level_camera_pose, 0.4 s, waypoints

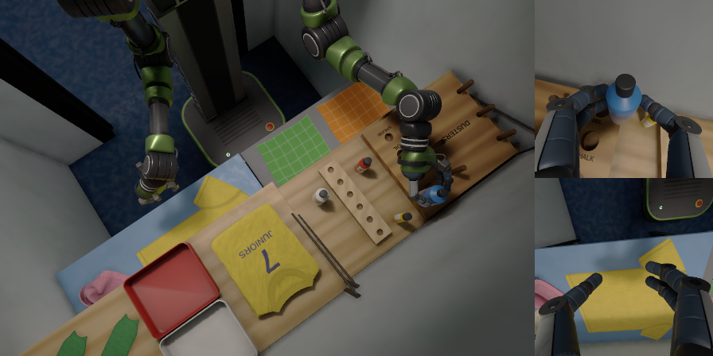R -351 1175 174, 0 100 0, 82 0 57, 60, tips 0 -39 145, 12 38 146, -12 38 146. L 419 899 132, 58 56 -59, -72 0 -70, 40, tips 0 28 145, 12 -28 147, -12 -28 147. Base. Camera 1376, 0 98 19, 100 0 0
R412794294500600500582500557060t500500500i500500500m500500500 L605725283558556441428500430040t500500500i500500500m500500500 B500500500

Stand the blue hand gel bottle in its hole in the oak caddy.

R412794294500600500583500556060 L618736287563556447436500424025t500485496i500512497m500513497
